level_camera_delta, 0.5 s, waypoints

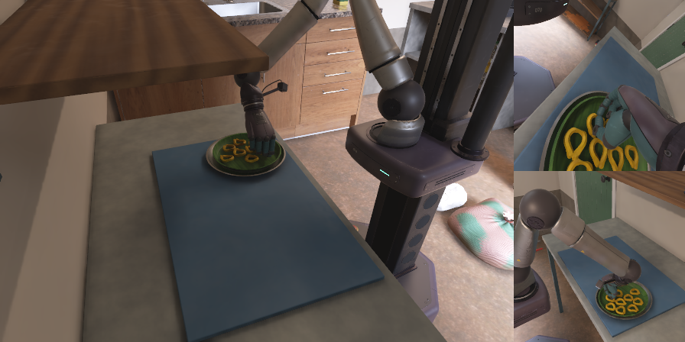R 22 557 844, 0 100 0, 34 0 -94, 0, tips 17 38 107, 19 51 108, 6 43 70, -10 41 62, -22 40 56. Base. Camera 586, 0 59 81, 100 1 0

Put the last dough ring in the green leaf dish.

R501509497499500500500t500503499i501497498m500500500r500500500l501499501 B500500500
